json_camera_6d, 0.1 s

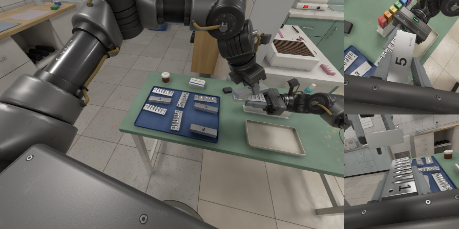R 307 -62 571, -99 -10 8, 13 -77 62, 40. L 280 -96 496, 58 43 69, 29 69 -67, 39. Camera 565, 0 -63 -78
{"right": {"position": [0.307, -0.062, 0.571], "rotation": [-0.003, -0.630, -0.777, 0.126, -0.771, 0.625], "gripper": 0.040}, "left": {"position": [0.280, -0.096, 0.496], "rotation": [0.765, -0.584, -0.273, 0.287, 0.687, -0.668], "gripper": 0.039}}

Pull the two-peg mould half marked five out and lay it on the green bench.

{"right": {"position": [0.307, -0.063, 0.570], "rotation": [-0.004, -0.629, -0.777, 0.126, -0.771, 0.624], "gripper": 0.000}, "left": {"position": [0.277, -0.078, 0.501], "rotation": [0.696, -0.694, -0.183, 0.438, 0.613, -0.658], "gripper": 0.000}}
